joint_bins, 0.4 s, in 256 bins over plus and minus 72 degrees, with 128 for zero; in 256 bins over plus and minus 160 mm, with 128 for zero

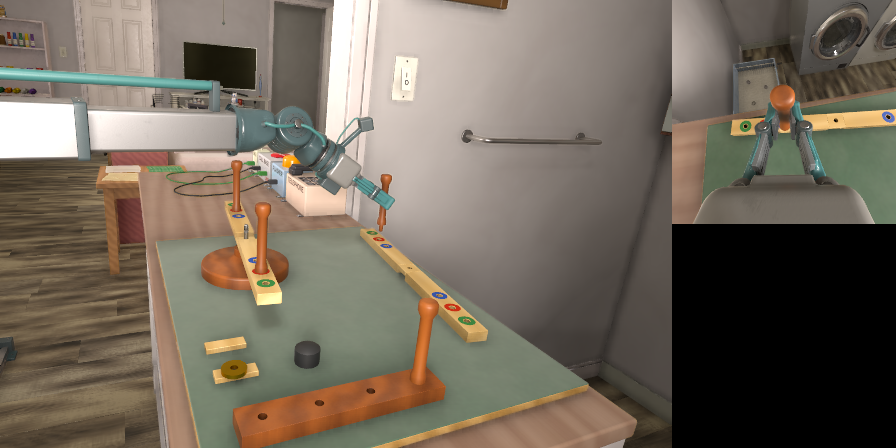R joints -7 90 187 192 -23 -36 -152, 1071 73 127, 83 -13 -54, -15 -99 1, 12. Torso joints 616. Camera 623 -685 353, 40 86 -31, 91 -40 7

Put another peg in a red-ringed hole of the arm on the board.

127 126 133 133 128 130 128 1 128
